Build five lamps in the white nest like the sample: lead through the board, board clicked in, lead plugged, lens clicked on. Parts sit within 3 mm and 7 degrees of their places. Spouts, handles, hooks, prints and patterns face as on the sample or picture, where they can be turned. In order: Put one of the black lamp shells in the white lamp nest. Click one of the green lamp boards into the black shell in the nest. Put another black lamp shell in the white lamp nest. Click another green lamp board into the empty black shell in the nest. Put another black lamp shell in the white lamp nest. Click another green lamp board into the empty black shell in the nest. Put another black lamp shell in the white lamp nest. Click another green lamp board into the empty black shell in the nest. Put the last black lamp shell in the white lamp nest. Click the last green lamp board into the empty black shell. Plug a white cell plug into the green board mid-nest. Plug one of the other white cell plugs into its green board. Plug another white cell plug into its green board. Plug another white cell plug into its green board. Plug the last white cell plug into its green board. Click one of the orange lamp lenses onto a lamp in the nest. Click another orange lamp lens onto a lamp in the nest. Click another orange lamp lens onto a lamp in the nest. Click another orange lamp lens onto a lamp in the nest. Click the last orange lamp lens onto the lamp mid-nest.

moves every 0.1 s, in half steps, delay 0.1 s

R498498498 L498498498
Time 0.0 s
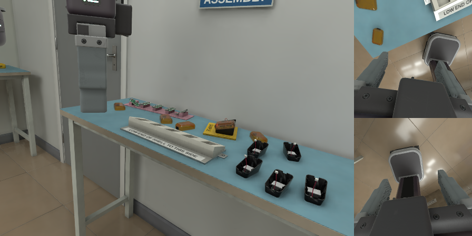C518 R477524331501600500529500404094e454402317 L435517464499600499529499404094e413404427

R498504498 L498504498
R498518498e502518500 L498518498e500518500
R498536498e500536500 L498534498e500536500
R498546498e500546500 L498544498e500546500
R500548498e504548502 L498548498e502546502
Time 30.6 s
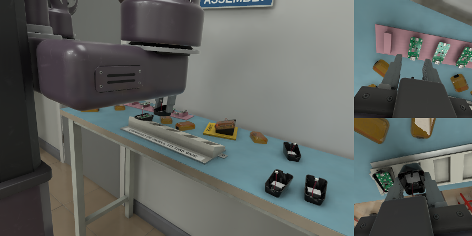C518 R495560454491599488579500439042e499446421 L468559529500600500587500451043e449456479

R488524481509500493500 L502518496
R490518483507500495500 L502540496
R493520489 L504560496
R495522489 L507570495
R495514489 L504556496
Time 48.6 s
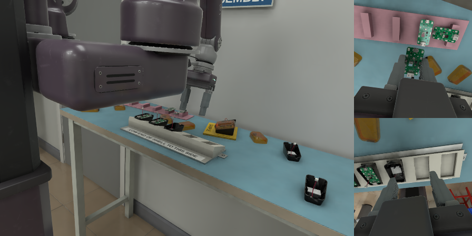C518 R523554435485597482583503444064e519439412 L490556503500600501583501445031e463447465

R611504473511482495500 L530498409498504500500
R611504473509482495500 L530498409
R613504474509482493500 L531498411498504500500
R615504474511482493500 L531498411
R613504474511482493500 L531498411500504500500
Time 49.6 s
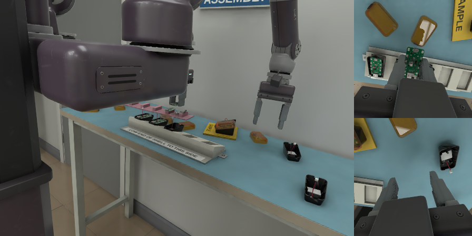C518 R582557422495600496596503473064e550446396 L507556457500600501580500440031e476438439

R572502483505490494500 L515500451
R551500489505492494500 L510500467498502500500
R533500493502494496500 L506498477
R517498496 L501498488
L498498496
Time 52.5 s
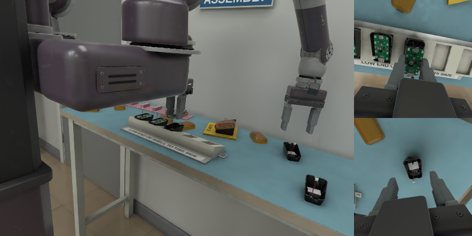C518 R600557419500600500599500483064e558452391 L505561437499600500579500438031e480439428

L498502500500500498500
hold
hold
L496512498
L496526496
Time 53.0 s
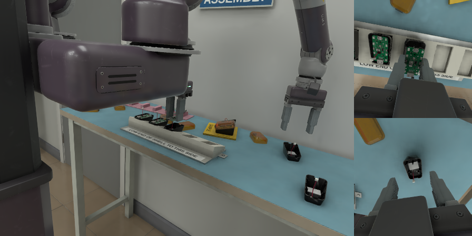C518 R600557419500600500599500483064e558452391 L505563437500600500579500438031e480440429

L496530498
L496522500
L496510500
hold
hold
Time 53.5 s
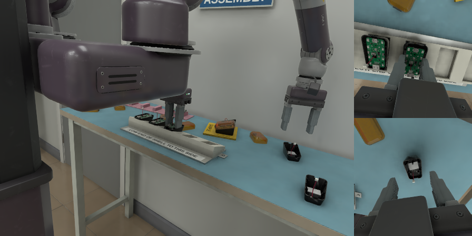C518 R600558419500600500599500483064e558452391 L504569436500600500579500438031e482445429

L498500500500500500510
L498500500500500500507
hold
hold
L498498500
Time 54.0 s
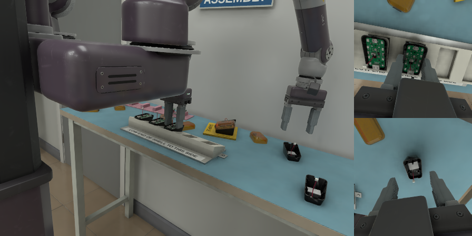C518 R600558419500600500599500483064e558452391 L504569436500600500579500438038e482445429

L503492508
R498500500 L508484517
R496510500 L510484521
R496522500 L510490519500500500462
R496544498 L505496511
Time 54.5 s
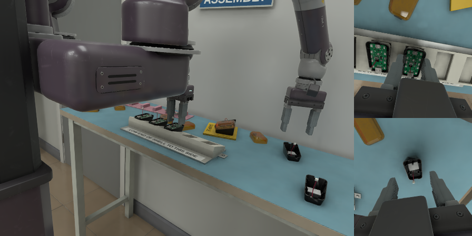C518 R600559419500600500599500483064e558453391 L506566440500600500579500438037e482444431

R498558498 L502498504
R498558498
R498546498 L496500500
R498530498 L492504495
R498518500 L491510491
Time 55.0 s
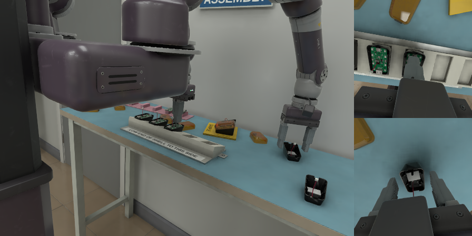C518 R600573418499600500599501483064e560464392 L507566441500600500579500438000e482444431

R496508500 L493516493
R496502500500500500473 L496520498
R498498500 L498520500
L498524500
L496524498
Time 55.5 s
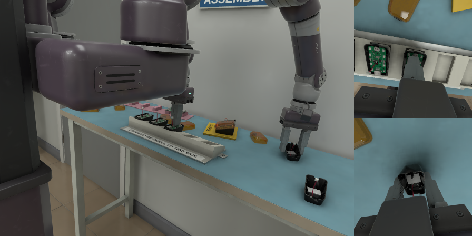C518 R600575418500600500599500483042e561466393 L506569440500600500578500438000e483446431

hold
hold
R500484500500500500490 L496510498
R498464500 L498494500
R496432502 L500466504
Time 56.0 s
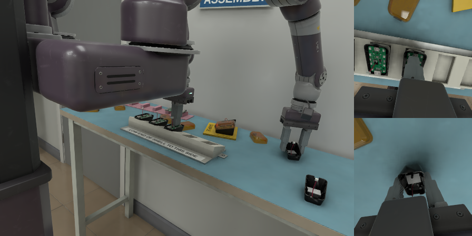C518 R600573418500600500599500483042e561466392 L506568440499600500579501438000e483446431

R486412501500502500500 L503438512500500498540
R453422507498508502500 L498432534500500498540
R418450514496514504500 L494446560500498498530
R397476519494518503500 L491472586500494500500
R393494521493520505500 L490494599502494500500
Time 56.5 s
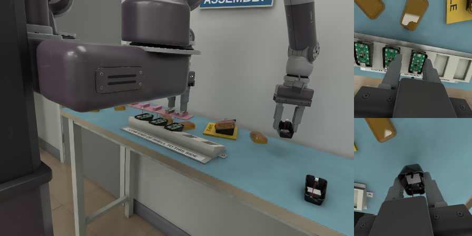C518 R589557420499600499597500476042e554449393 L506555449500600500579499439043e477437434

R391502521493520505500 L487504605502494500500
R391502519493520505500 L487504603502492500500
R388502516494520503500 L485504605502492500500
R390502517494520503500 L485504605502494500500
R389504519494520503500 L485506605502494500500
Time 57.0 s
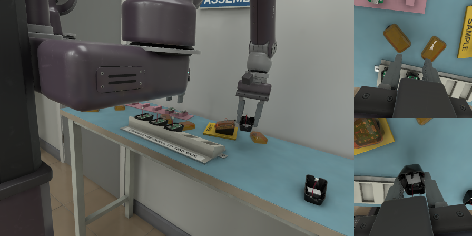C518 R560558425496600493591501458042e540442400 L504556477500600499583500444043e473441449

R391504519494520503500 L485506603502494500500
R392504517494518503500 L487504601502494500500
R398502517496518504500 L488504595502494500500
R412502515496516504500 L489504581502494500500
R429502511496514504500 L491502563502494500500
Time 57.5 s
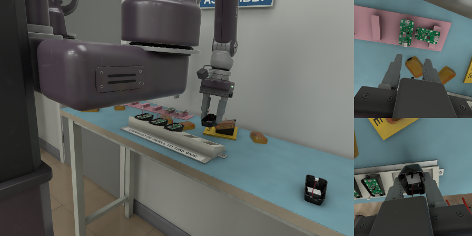C518 R533559431493599489583500444042e525440408 L500558503500600499586500449043e469451464

R451502507 L495500544
R470500503500506502500 L497500528
R486498501 L499500512
hold
hold
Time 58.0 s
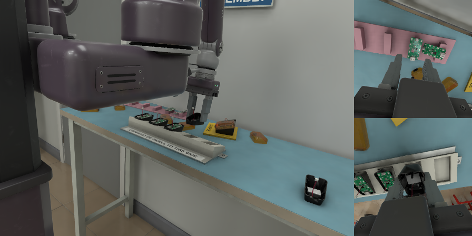C518 R524559432490599488579500439042e519440410 L499559512500600500587500451043e467457469

R498500498
hold
hold
L500498496
R500498498
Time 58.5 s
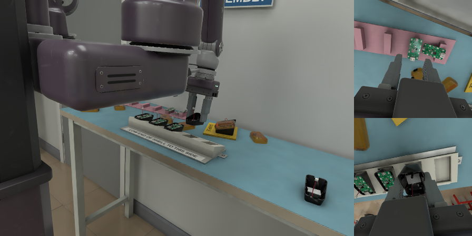C518 R523559432490599488579500439042e519440411 L499559512500600500587500451043e467457469

hold
L500498498
hold
R496506496502500498500
R493520487504500496500
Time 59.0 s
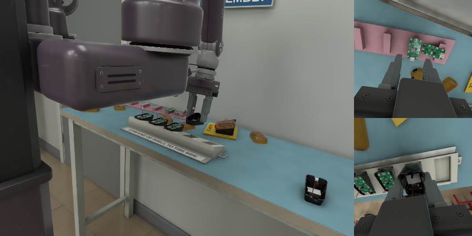C518 R524559432491599488579500439042e519440410 L500559512500600500587500451043e467457469

R490526483507500495500 L500508498
R490524483507500495500 L500528496
R493522487507500495500 L502550496
R495524489 L502568496500502500500
R493518489500500500500 L502566496
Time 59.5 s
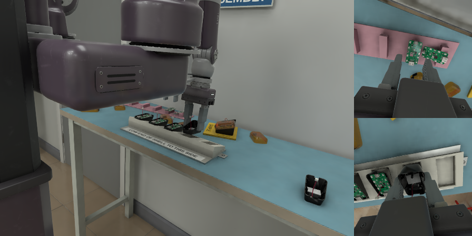C518 R521566429495600493579500439042e517443411 L500566511500600500587500451043e468462470

R491506489 L500548496
R493502491493500505500 L500524496
R496506496484500514500 L498506496
R498512496480502518500 L498500498502500498483
R498514496482502514500
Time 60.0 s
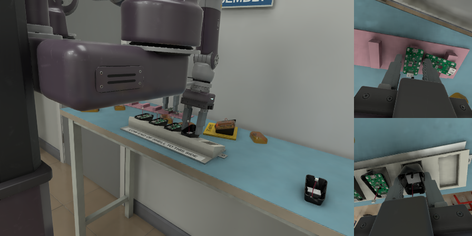C518 R520569428488598485579500439042e519446413 L500576511500600500587500450043e469471471

R498510496489500509500 L500496498500500500500
hold
hold
L498498498500500500493
hold
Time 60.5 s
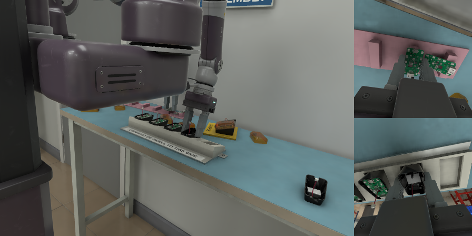C518 R520571428482596479579501438042e521451415 L500576511500600500587500450031e469470471

L500498498500500500504
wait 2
L498498498
hold
R498500498500500498511 L498492498
L498480498
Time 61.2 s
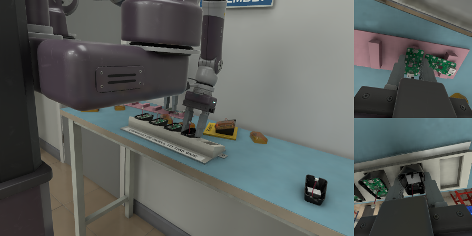C518 R520571428482596479579501438042e521451415 L500576511500600500587500450031e469470471

R500492500 L500460498
R504478502500500500500e504482502 L500438498e498484498
R508454501 L503426486
R509428495 L510428463500502500500
R524426478502498498511 L516444439500504500500
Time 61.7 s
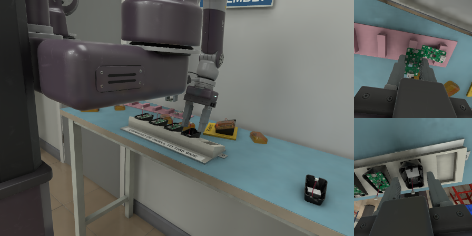C518 R521562428483596479579500438053e521443413 L501561508500600500586500449031e468458466

R549448451506496497500 L522468420500504500500
R569476433506494497500 L527486410500504500500
R578494426507494495500 L532496409498504502500
R580502424507494495500 L532498409498504502500
R580504424509494495500 L528498408498504500500
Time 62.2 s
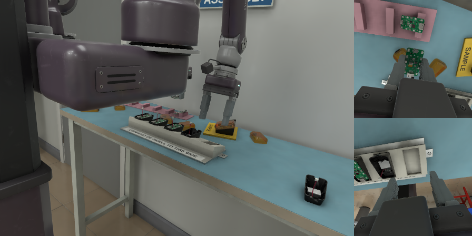C518 R537555414486598484581501441064e529435403 L508556489500600500585501447031e471450456

R580502424509494493500 L526496408498506498500
R578502424507494493500 L528498408
R578502424507494493500 L528498406500504500500
R578504426509494493500 L528498408500504500500
R580504426509494493500 L527498410498506500500
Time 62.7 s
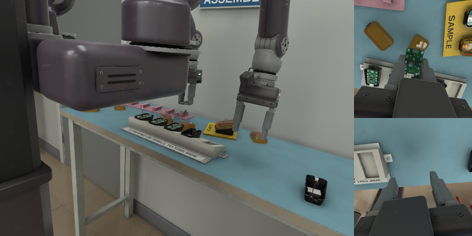C518 R560556392492599492584503446064e546433384 L516556463500600501582501443031e478444440

R582504424507494493500 L527498410
R578502426507494493500 L527496412498504500500
R576502430505494492500 L525498418498504500500
R569502435505496492500 L520498428498504500500
R558502446503496492500 L516498443
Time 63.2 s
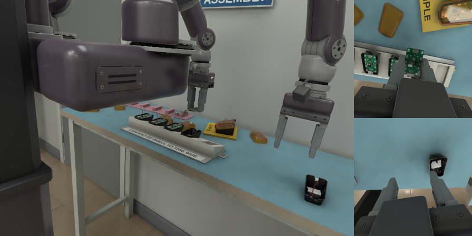C518 R579557375496600498587502450064e554435370 L523556443499600501580501440031e482444430

R545500458503496494500 L510498459498502498500
R529500471 L507498473
R516500484 L504498482500502500500
R505498492500500498500
hold
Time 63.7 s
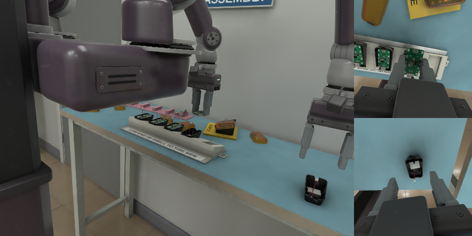C518 R588558367499600500588501452064e559438362 L526556434500600500579500439031e483444424

R498498500
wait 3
L496498502
hold
L496498502
hold
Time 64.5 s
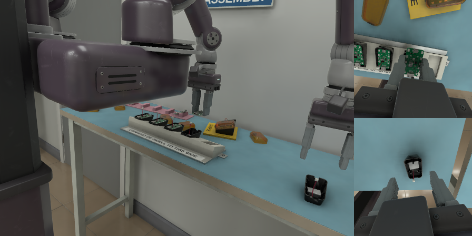C518 R589558367500600500588501452064e559437361 L526556434500600500579500439031e483444424

hold
L489504491
L480512480
L473518469
L470522465500502500500
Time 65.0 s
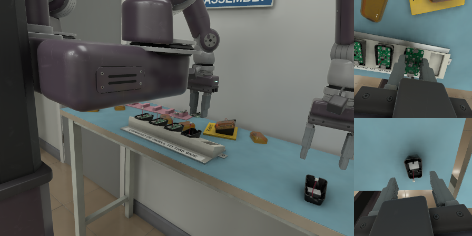C518 R589558367500600500588501452064e559437361 L522558431500600500579501439031e483444422

L475516471
L482510480
L491504491
hold
hold
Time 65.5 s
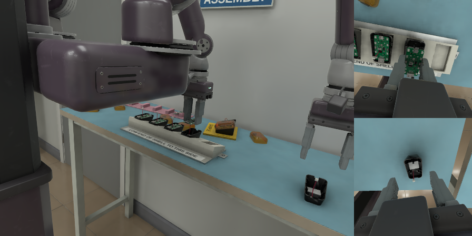C518 R589558367500600500588501452064e559438361 L519561426500600500579501438031e483444420

hold
L498506500
L498512500
hold
hold
L498498500
